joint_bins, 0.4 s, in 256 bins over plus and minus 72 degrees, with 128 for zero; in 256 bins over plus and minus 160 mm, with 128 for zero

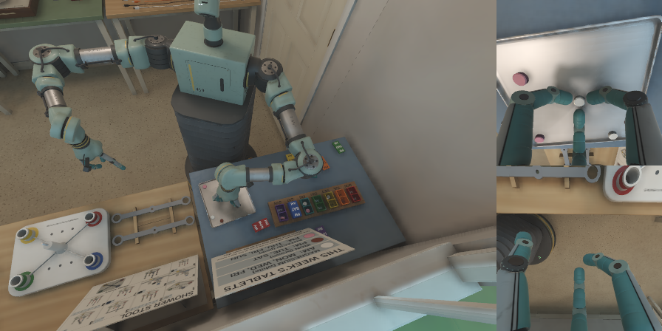R joints 96 65 -103 109 -120 99 -77, 443 -366 99, 0 0 -100, 1 -100 0, 62, tips 0 -85 146, 13 8 147, -14 8 147. L joints 73 39 -89 113 -139 104 99, 435 163 8, 0 0 -100, 54 84 0, 24, tips 0 20 133, 17 -10 132, -17 -10 132. Torso joints 317. Base. Camera 759 252 959, -47 -4 -88, -22 97 7

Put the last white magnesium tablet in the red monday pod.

128 128 128 128 128 128 128 110 128 128 128 128 128 128 128 128 128 127 128 128 128 128 128 128 36 128 125 128 125 129 128 131 130 128 128 128 128 128
